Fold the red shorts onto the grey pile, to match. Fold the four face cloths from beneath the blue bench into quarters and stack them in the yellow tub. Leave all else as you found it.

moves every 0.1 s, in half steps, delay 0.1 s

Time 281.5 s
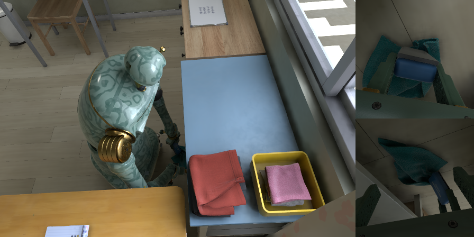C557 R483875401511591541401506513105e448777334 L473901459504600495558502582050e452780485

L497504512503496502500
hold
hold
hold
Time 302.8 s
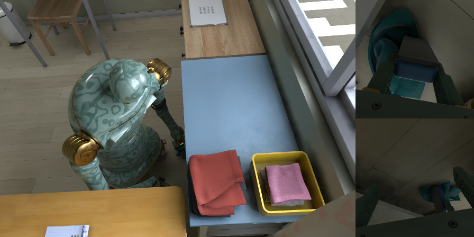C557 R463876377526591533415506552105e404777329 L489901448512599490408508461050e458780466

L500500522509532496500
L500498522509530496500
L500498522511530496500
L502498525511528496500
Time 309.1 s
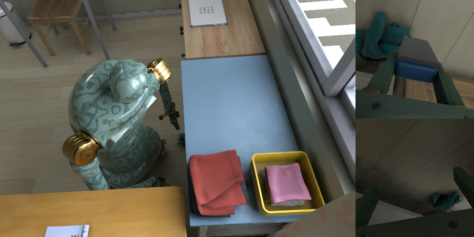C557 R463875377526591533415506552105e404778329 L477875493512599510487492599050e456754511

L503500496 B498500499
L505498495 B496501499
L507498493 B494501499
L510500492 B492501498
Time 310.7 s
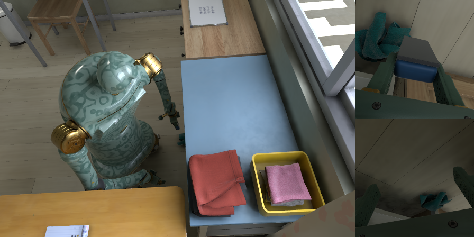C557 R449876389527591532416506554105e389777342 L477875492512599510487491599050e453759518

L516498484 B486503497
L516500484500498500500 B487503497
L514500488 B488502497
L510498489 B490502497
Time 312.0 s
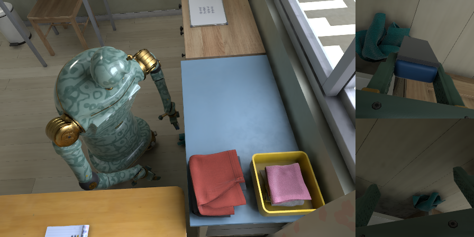C557 R442876395528591532417506556105e380778350 L477875493512599510487492599050e450761522

L489520476498504502500
L480538451494508501500
L476548438494508501500
L474546440494508501500
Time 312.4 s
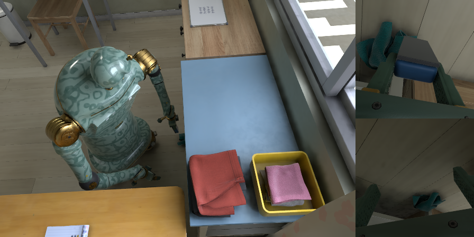C557 R442876395528591532417506556105e380778350 L474880486511599507491494599050e449765518

L474546438494508503500
L477546443492508503500
L485542460
L492536481498502502500
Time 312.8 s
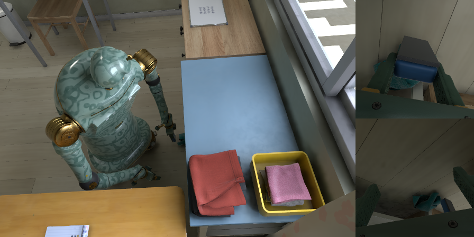C557 R442875395528591532417506556105e380778350 L470891475510599502496499600050e448772507

L497532492498502502500
L501532492
L499532492498500502500
L501530492
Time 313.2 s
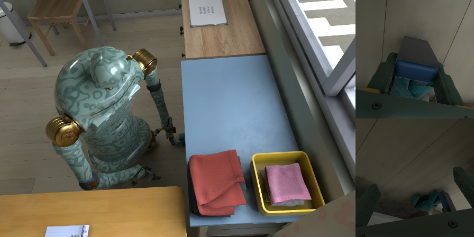C557 R442875395528591532417506556105e380778350 L469898472509600500497500600050e450776498

L511520495
L522506499
L528498502500500498500
L528498502
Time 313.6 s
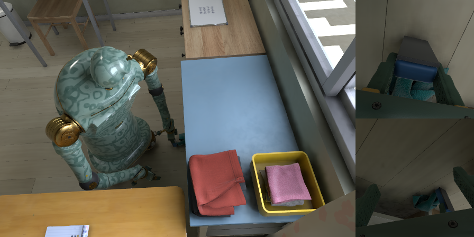C557 R442875395528591532417506556105e380778350 L472901472509600500497500600050e453779492

L524500501499500496500
L520500501
L518498500501500496500
L516498500
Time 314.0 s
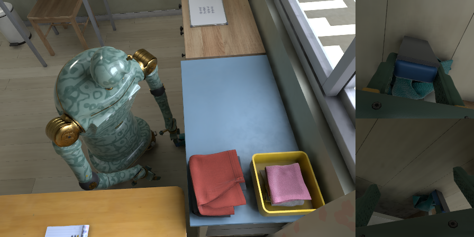C557 R442875395528591532417506556105e380778350 L477901472511599500497501600050e456779491

L516498500500500498500
L516500500498500498500
L510500501
L502498500500500498500
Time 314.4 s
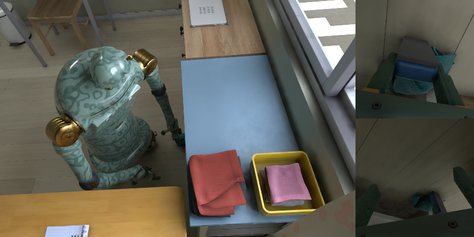C557 R442875395528591532417506556105e380777350 L480901472512599499497501600050e457779490

L500498500
hold
hold
L496496499
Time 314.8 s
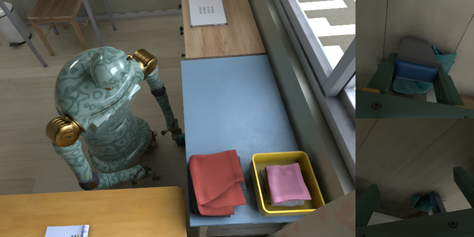C557 R442876395528591532417506556105e380778350 L480901472513599500497501600050e457779490

L492494499
L488492498500500502500
L488488498
L491466505502500500500e492484547
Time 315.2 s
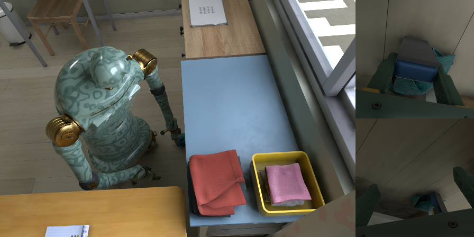C557 R442876395528591532417506556105e380778350 L479900472512599500497501600050e456778492

L496442514e486472573
L498428518504500499500e481466580
L499432522504500499500
L509460536506500497500
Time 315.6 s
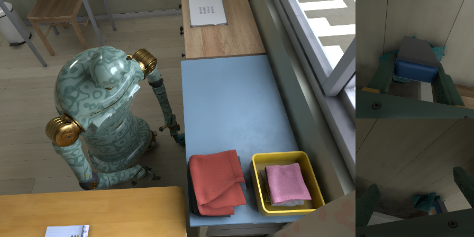C557 R442876395528591532417506556105e380777350 L477888474513599502497498600050e453773504

L524488550507500495500
L531504559507498493500
L532508561509498493500
L532508563509500493500
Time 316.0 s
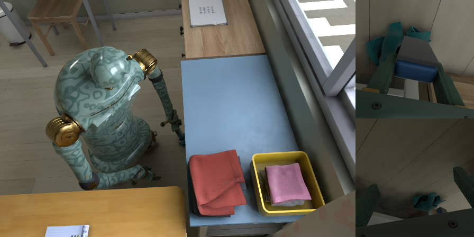C557 R442875395528591532417506556105e380778350 L482886484516598507496494600050e453770511

L531508557507500493500
L521518537505500495500
L512530516503500496500
L508538503
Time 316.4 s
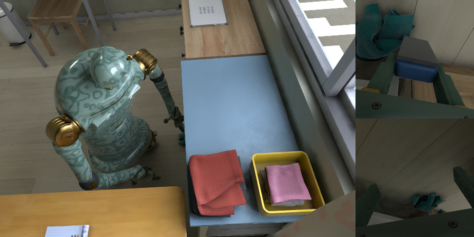C557 R442875395528591532417506556105e380778350 L487889494520597511496489599050e455770511

L508540503500500498500
L508540503500500498500
L506536503500500498500
L503522492498500498500
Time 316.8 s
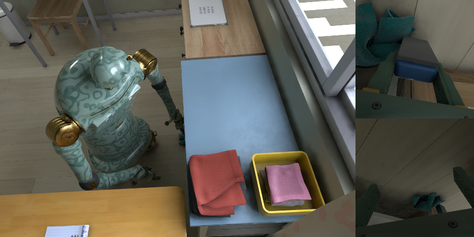C557 R442875395528591532417506556105e380778350 L489898495522597511496489599050e457775501

L500508482496500499500
L499500476494500501500
L499500476494502501500
L497500477494502501500
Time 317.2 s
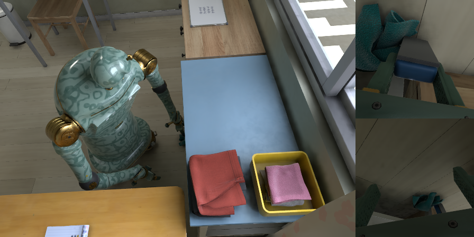C557 R442875395528591532417506556105e380778350 L489900491522597509496492600050e458777495

L497500477492500501500
L497500477492500501500
L497500479492500501500
L498500488
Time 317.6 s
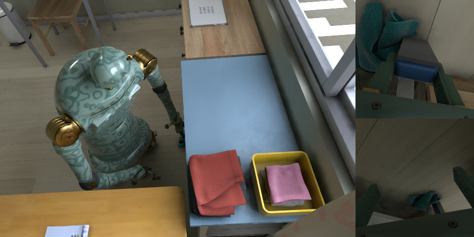C557 R442875395528591532417506556105e380778350 L489900487521598504497497600050e459777495

hold
hold
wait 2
R513494490500514502500 L500492502
R527488479500528502500 L499486504
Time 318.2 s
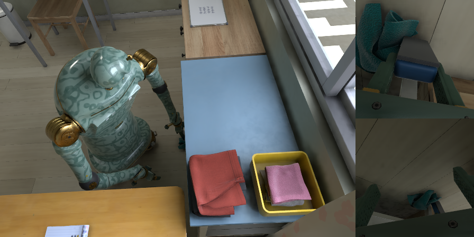C557 R442875395528591532417506556105e380778350 L489900486521598503496498600050e459777495

R534484474500534502500 L499482508502500500500
R532484472500534502500 L499482508e502488531
R532484474500536502500 L499480508e504486531
R534484472500536502500 L497480506e500488528
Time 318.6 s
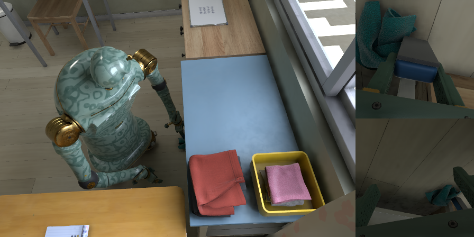C557 R448873390532591525431504572105e378778351 L488897487521598504496497600050e458775500

R534484474500534502500 L497482506502500502500e497488524
R534484472500534502500 L499480508
R534484474500534502500 L495474505
R532484474500534502500 L487468504500498502500
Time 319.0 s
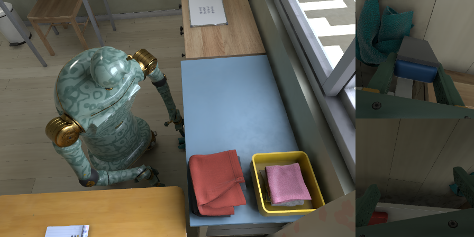C557 R455870384536592517451503587105e378779355 L488893488520598504497496600050e458773506

R532484474500534502500 L485464504499498504500
R532482472499536504500 L485464504499498504500
R532482472499536504500 L485464506499498504500
R532484474498534502500 L485464504501498504500
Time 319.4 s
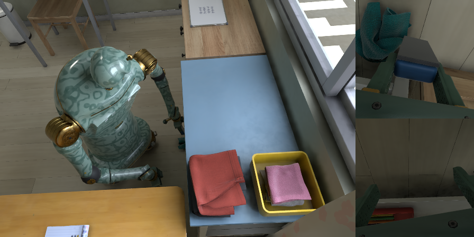C557 R461866378537593508475501597105e380780359 L485886489517598504495496600050e456768514

R530484474498534502500 L485462504502498502500
R530484474500534502500 L485464504500498502500
R532482472500534502500 L483464504499496504500
R532484472499534504500 L485464504
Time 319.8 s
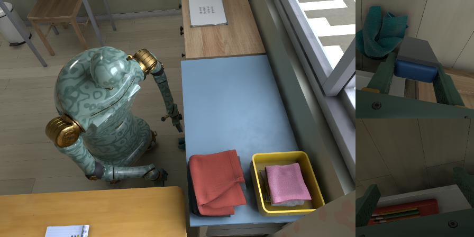C557 R468863372536593499499501600105e383781363 L482878490515599505494496600050e454763520

R532484474499534504500 L485464504499498504500
R527484475500532502500 L485466504499498504500e503478523
R518488484498520500500 L492478503e506484515
R507494495498508500500 L496492501
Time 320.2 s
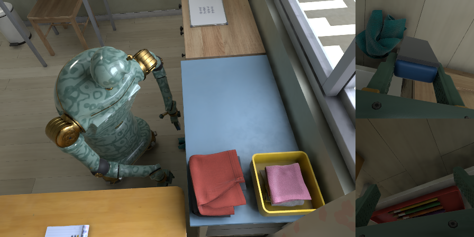C557 R474860366533594491523501597105e390780368 L479871491512599505492496600050e454758526

hold
hold
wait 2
R500498498
hold
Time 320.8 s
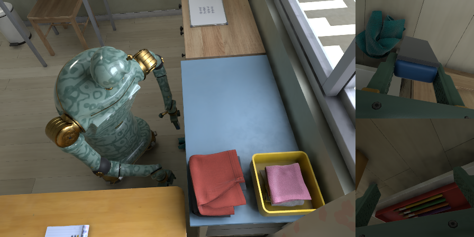C557 R475860366532594489527502596105e390780368 L478870491512599505492496600050e454757526

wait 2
R502496500 L500496500
R502488498e501492506 L502490498e488496498
R502478498e500482512 L502482498e478490499
R502468500e500470516 L500472500500500498500e476482499
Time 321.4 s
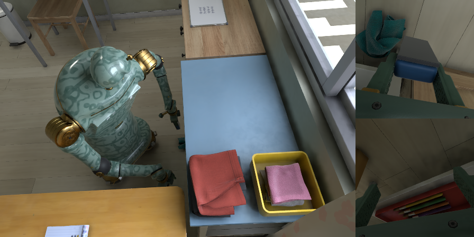C557 R475859365532594489527502596105e391780369 L479870490512599505492496600050e453757526

R502462500e502460518 L500464500e476474501
R500454500e500454518 L502456498e476468501
R500448500e498452518 L502448498e475464505
R500444502500500498500e496454518 L500444500500500500500e477462507
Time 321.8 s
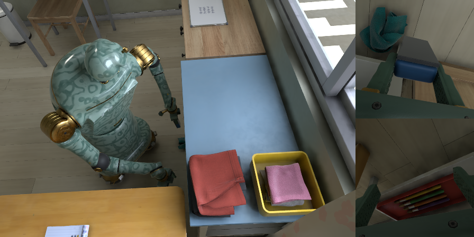C557 R476851365532594489527502596105e391772372 L479862490513599505492496600050e448752526

R500450500e498452514 L500450500e481464506
R500454500e503450510 L500456500e484466502
R500456500e505448509 L500458500e484466500
R500452500e503448508 L500454500e484464502
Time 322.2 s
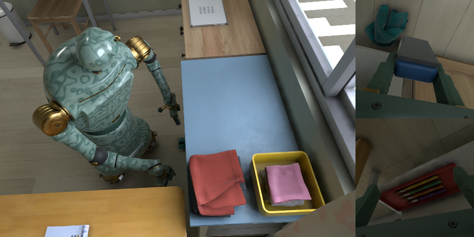C557 R476840364533594489527502596105e390762375 L479852490513599505492496600050e444744527

R498454500e505448509 L498456500e486464502
R500456500e505448509 L498456500e486464502
R500458500e505448507 L500456500e486466502
R500454500e505450509 L500454502e486464502
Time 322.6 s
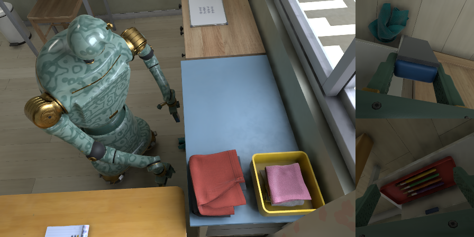C557 R476831364533594489527502596105e391751377 L479843490513599505492496600050e441737528

R498454500e505448509 L500456500e488464502
R498454502e505446507 L500454500e488464502
R500456500e507444505 L500456500e488464500
R500456500e507444507 L498456502e488464500
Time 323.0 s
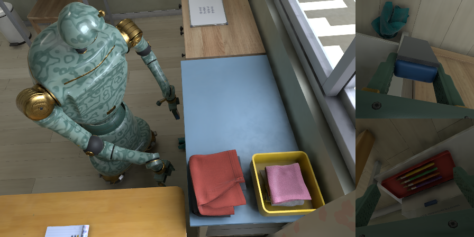C557 R476822365533594489527502596105e392740378 L480833490513599505492496600050e439730528

R498458500e507444507 L498458500e488464500
R498456502e507444507 L498456500e488464500
R498456500e507444505 L500454500e488464500
R500454500e507444505 L500454502e488464500
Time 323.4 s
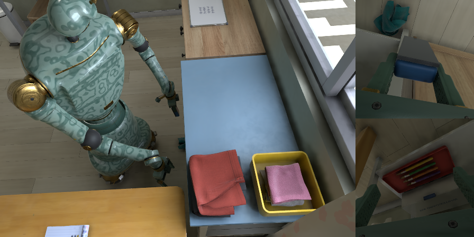C557 R476813365533594489527502596105e393729380 L479824490513599505492496600050e436722528

R498456502e509444505 L498458502e488464498
R498456502e509440507 L498456500e488464498
R498456500e513438506 L500454500e488462498
R498454500500500502500e513436506 L500454502e488462498
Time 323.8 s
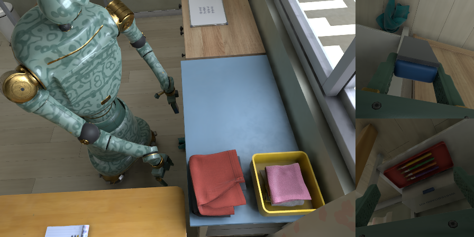C557 R476804365533594489527501596105e395717381 L479815490513599505492496600050e434715528

R498456500e516436504 L498456502e488464496
R498458502e516436504 L498458500e486464496
R498460500e520432503 L498460500e487466492
R500460498e530422502 L498464502e489466490
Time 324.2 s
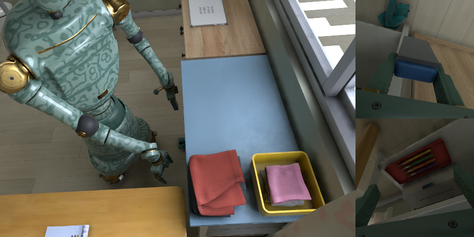C557 R475795365532594489527502596105e398703382 L479806490513599505492496600050e431707527

R502464498e542416500 L498472502e491472489
R504474499498500498500e526444499 L500482502500500502500e491484489
R502486498e508480501 L500490500e493494493
Re498500500 L498496500
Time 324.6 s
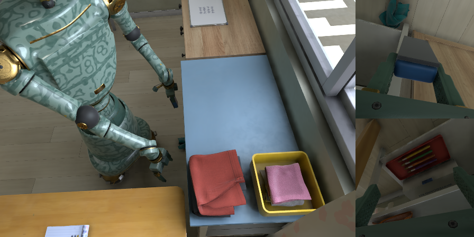C557 R476788365533594489527502596105e404688382 L479801491512599505492496600050e429701525

Re500502500
Re500502500
Re500500500
Re500500500
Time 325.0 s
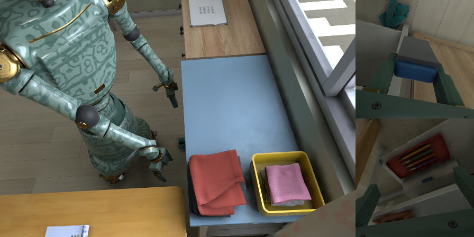C557 R476787365533594489527502596105e404688382 L478800491512599505492496600050e429701525

Re500500500
hold
Le509496505
Re500500500 Le520492513
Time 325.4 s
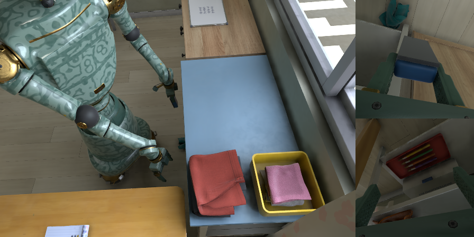C557 R476787365533594489527502596105e404688382 L478800491512599505492496600050e429701525

Le528490518
Re496506499 L498476516501500492500
L497442536500500482500
L493422550499500476500
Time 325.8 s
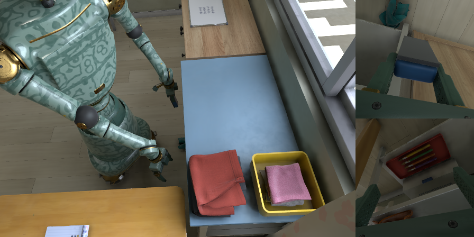C557 R476788365533594489527502596105e403689382 L479799492514599506492495600050e432699529

L495416554500502472500
L495414554502502472500
L497414554502500472500
L497414554502500472500
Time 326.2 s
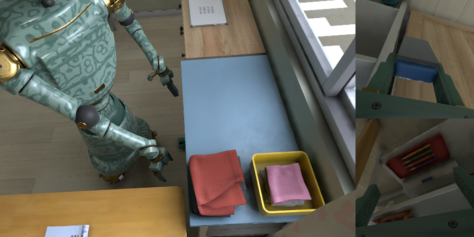C557 R476787365534594489527502596105e404688382 L477782502531595505492497600050e421688543

L495414554500500472500
L495414554500500472500
L495414554502500472500
L494412542504498468500e423444506
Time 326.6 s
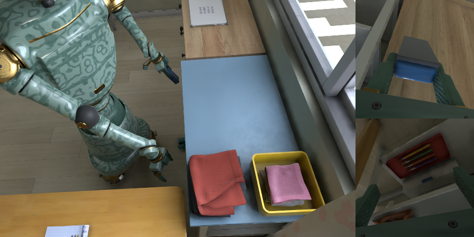C557 R476787365534594489527502596105e404689382 L476765512548587504492500600050e408674552

L497408524505496464500
L498404514507494463500
L499402510507494463500
L499402510507494463500e410474452
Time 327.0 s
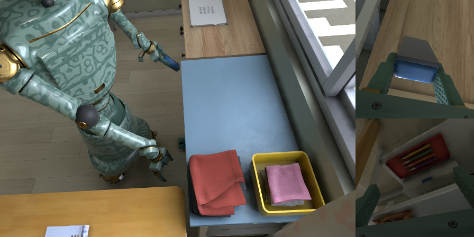C557 R476787365534594489527502596105e404688382 L475746517567574507490499599050e391665550

L497402510507494461500e415474444
L497402508505494460500e418474437
L495400507505494462500
L495400509505494462500e418486404
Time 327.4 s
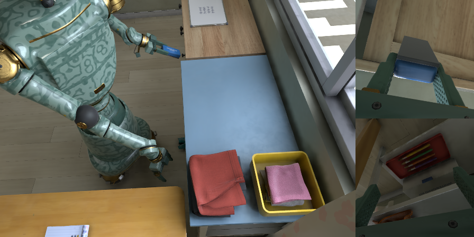C557 R476787365533594489527502596105e404689382 L475726519583554513485499599050e374659540

L497402510507492463500e422494387
L521432509506494473500e468520435
L559472510504498484500
L589500514
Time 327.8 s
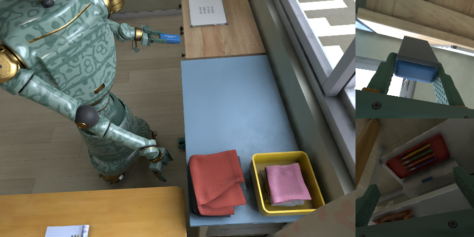C557 R476787364534593489527502596105e404689382 L475708520593533518481500598050e361658523

L595508513501500496500
L591506510
L589506510e592552549
L591508510500500498500e593546543
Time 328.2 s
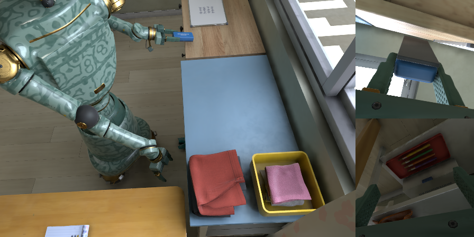C557 R476787365534594489527502596105e404689382 L494709522594529518481500598050e377671535

L591508512e593542532
L577508510e578534520
L559510510e561524512
L547512510e549518509
